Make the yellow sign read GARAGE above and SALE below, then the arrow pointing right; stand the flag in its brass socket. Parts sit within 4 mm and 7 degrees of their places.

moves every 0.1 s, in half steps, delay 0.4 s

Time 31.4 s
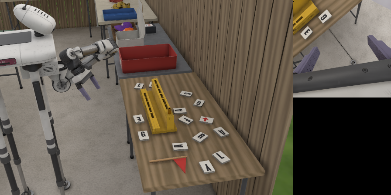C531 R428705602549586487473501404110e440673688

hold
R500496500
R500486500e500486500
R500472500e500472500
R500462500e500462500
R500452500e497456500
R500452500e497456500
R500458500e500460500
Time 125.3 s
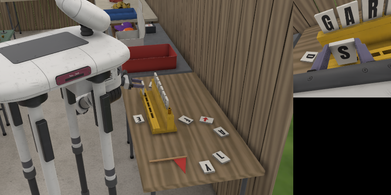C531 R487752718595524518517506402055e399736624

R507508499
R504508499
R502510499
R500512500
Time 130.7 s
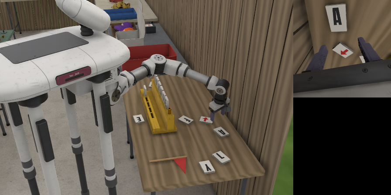C531 R598759620499597523415511449070e518683629

R506514498
hold
R500500500500500500500
hold
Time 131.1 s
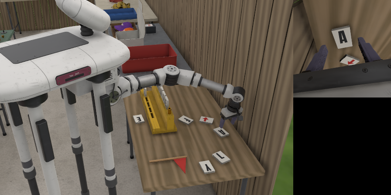C531 R607765612489597522410500456070e527688616

hold
R498524507
R495548512
R492562515
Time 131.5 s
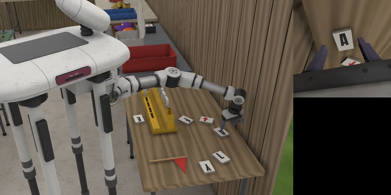C531 R607766612489597522410500456070e528689615

R493562514
R495552509
R498536504
R500518503
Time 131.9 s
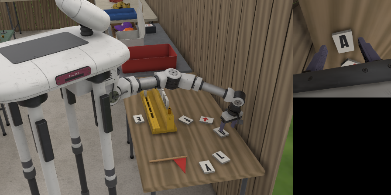C531 R607773614489597522410500456070e527693615

hold
hold
R500500500500500500475
hold
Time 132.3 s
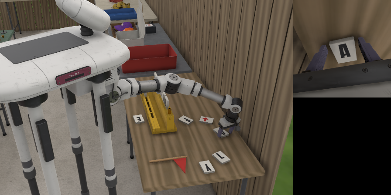C531 R606783616489597522410500456070e527698614

hold
hold
hold
hold
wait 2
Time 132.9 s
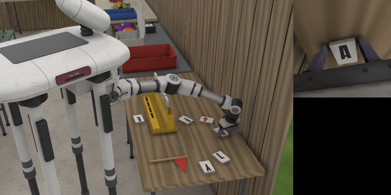C531 R606783616489597522410500456056e527698614

R500488500
R497476500
R492472499
R486476499
R490486498
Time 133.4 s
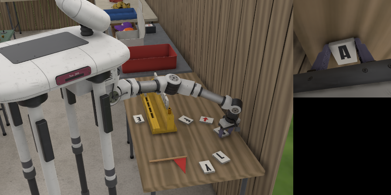C531 R606782616489597522410500456055e527697614

hold
hold
R500500500
B499500500
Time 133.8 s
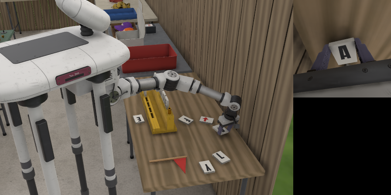C531 R603777615489597522410500456055e525694618

B491498500
B476495500
B461491500
B454489500
B456490500
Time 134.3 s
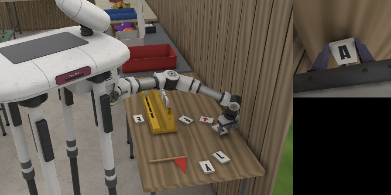C531 R603777615489597522410500456055e525694617

B466492500
B483496500
hold
hold
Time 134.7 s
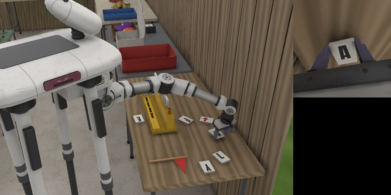C531 R593777601489597522410500456055e514694602

hold
hold
hold
hold
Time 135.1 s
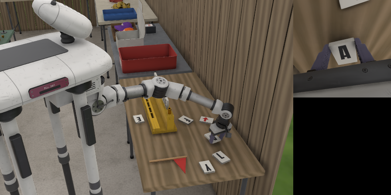C531 R589777595489597522410500456055e511694598

hold
hold
R495478504500498497500
R491456510501496494500
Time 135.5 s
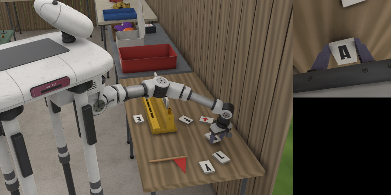C531 R589777596489597522410500456055e511694599

R474442532503492487500
R457438549503486479500
R443430566503482472500
R435426572503480469500
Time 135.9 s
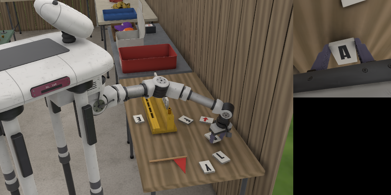C531 R589776596490597522410501456055e511693600

R432424575500478469500
R434424573499478467500
R434424573497480466500
R434424573496480467500e366468549
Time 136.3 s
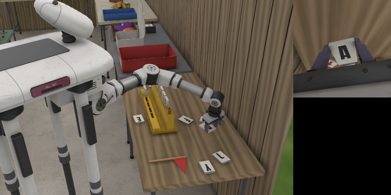C531 R579760608505597524417518446055e490678622

R432422575496480467500e360478538
R432424575495480465500
R432424575492480465500
R431426576489480465500
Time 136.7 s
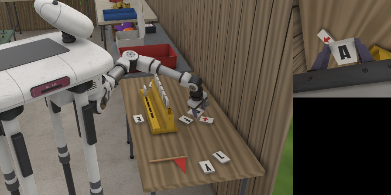C531 R564743623526593525434536434055e462669636

R426442580488482463500
R424458584486482462500
R421472586485482460500
R418484589482482460500
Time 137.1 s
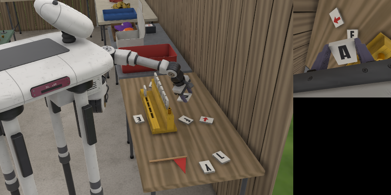C531 R549726639545585526456547424055e431667639

R415492589480484460500
R417500587478486458500
R420516585480486460500
R420534582478488461500
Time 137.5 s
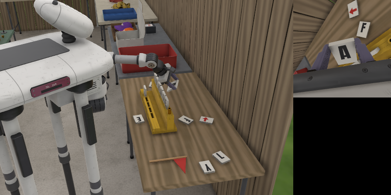C531 R532718656565572525481548414055e402679634

R423552577478492464500
R425560575476494465500
R428564573476494465500
R430564569478496467500
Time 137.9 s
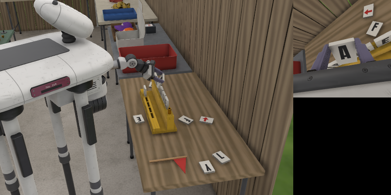C531 R516718673580556524501538407055e387695626

R442568556481498474500
R461572540487500482500
R481572524494500492500
R492564512
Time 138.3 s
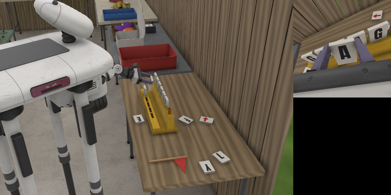C531 R497732691592533520516516403055e385726612

R498546507
R499528508500500500500
R499514506
hold
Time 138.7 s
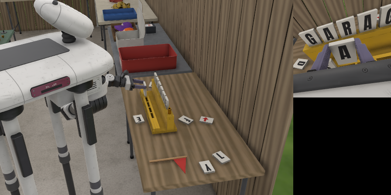C531 R490747699595524518517506402055e392736609

hold
R500498500
R501500502
R508504504
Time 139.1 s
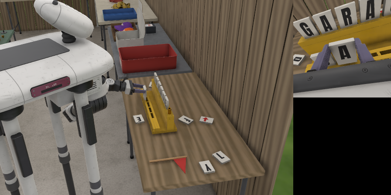C531 R490752700595524518517506402055e393738609

R516508507503498500500
R518510506
R514512504
R507510502
R503510500
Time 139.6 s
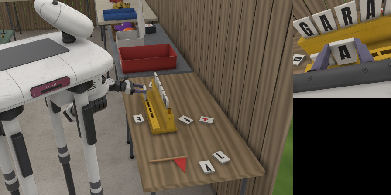C531 R490752701595524518517506402055e394738610

R500512500
R500512497
R500508497
hold
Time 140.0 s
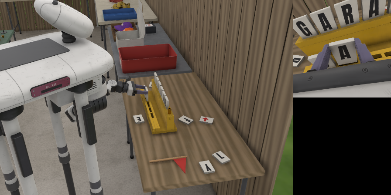C531 R493755702595524519518507402055e396739611

hold
hold
R500508503497500500500
R498516504494500499500
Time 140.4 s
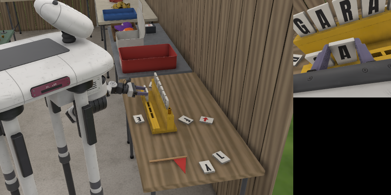C531 R493757701595524520518507402055e397740610

R500516503494500499500
R500514503496500498510
R500508503497500500503
hold
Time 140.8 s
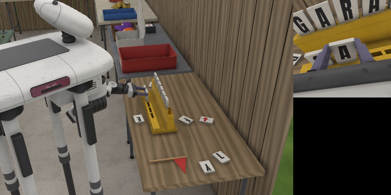C531 R493759702595524519518505402055e398740610

hold
hold
hold
hold
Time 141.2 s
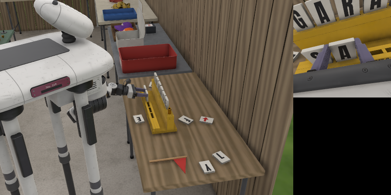C531 R493760702595525518518503402061e399740611

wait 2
R481494495
R465486490497500500500
R474464475487500500500
R500444456476502502512
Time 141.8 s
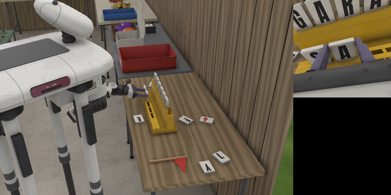C531 R493761702595525518518503402058e399740611

R531432438463504505500
R557430424452504508500
R567432418448502512500
R570434416446500514500
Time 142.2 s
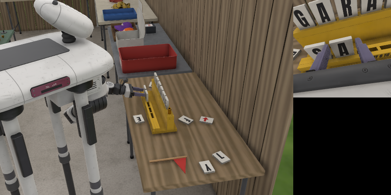C531 R488755698595526517518497402058e391737608

R570432416446498514500
R569434417446498514500
R570438416446496516500
R573444413447494518500
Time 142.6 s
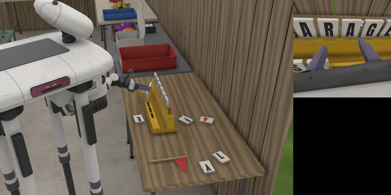C531 R501740682593536504518464408070e385722615

R577462408445494522500
R578482406444492526500
R578498404445490528500
R578508404446488529500
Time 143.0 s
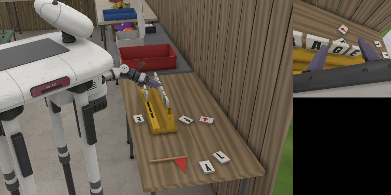C531 R516727664589545490526434430070e388702625

R575524406447488531500
R574538407452488532500
R574550410454488533500
R571556413456486534500
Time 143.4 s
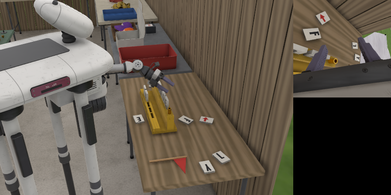C531 R533724643580554475544418464070e402686634

R569560414458486537500
R569562414461486538500
R569564414464484538500
R567564415465484539500
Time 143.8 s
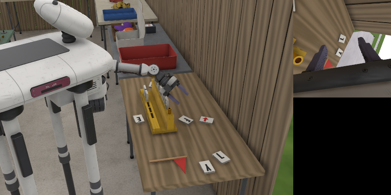C531 R549733623569560461565424498070e424679640

R567564415466484541500
R566564417469484541500
R561558423472486539500
R553552432477486535500
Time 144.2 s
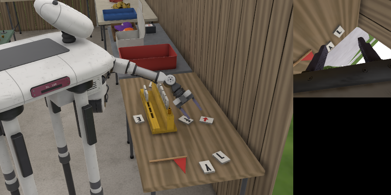C531 R564747605557565449582449526070e450679640

R543544446482488528500
R532536458487492521500
R521528472493496514500
R512522483498498507500
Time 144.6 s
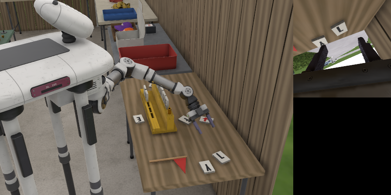C531 R578760588543567439588483544070e474685632

R506510492
hold
hold
R498500501
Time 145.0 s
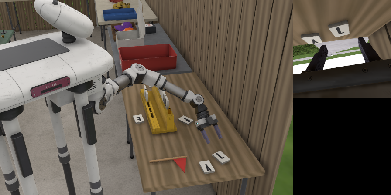C531 R584767580537567435587499549070e482689628

R502504499
R506518485
R511534473
R512546467
R512550467500502500500
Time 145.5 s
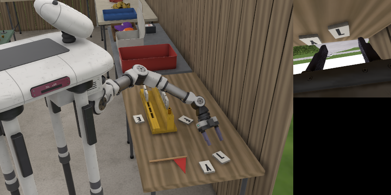C531 R585768579537567436587500549070e484690627

R509542477
R507532486500500500500
R502518496
hold
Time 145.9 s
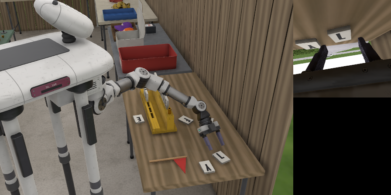C531 R587776573536567435587500549070e488696623

R500500500
R500500500500500500475
hold
hold
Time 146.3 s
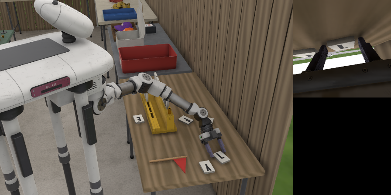C531 R589782571536567435587500549070e490699621

hold
hold
hold
hold
hold
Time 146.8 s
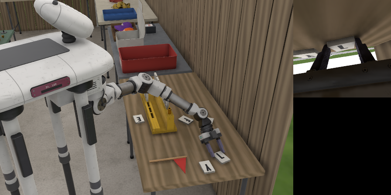C531 R589782571536567435587500549055e490699621

R498480504502500499500
R492458512505502496500
R474446532513508487500
R458444553521514478500
R444438570527518473500
R437434578531520472500
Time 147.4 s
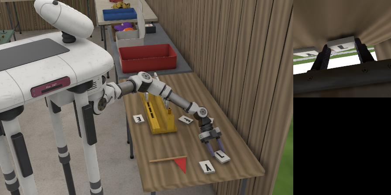C531 R588778572537568436588498548055e488695623

R434432581533522470500
R434434581534524472500
R434434583535524473500
R434434583536524475500
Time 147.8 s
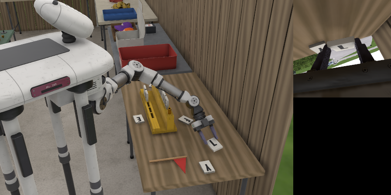C531 R577764586543572445590473535055e473681633

R433434582536524478500
R434434581536524478500e400464505
R434436583537526479500
R433436585539526481500
